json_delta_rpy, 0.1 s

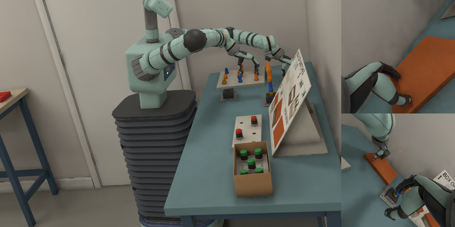R 493 -16 149, 0 0 -100, 100 7 0, 49, tips 13 8 104, 18 70 105, 4 71 105. L 671 158 40, 0 -1 -100, -100 4 0, 50, tips 13 -8 105, 17 -70 106, 4 -71 105. Base. Camera 814 -1891 823, -34 85 -39, 94 29 -19

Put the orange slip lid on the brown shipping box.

{"right": {"position": {"x": 1.7, "y": 6.0, "z": -1.0}, "rotation": {"roll": -0.1, "pitch": 0.2, "yaw": -0.4}, "grip": 0.62}, "left": {"position": {"x": 0.1, "y": 0.4, "z": -1.1}}}
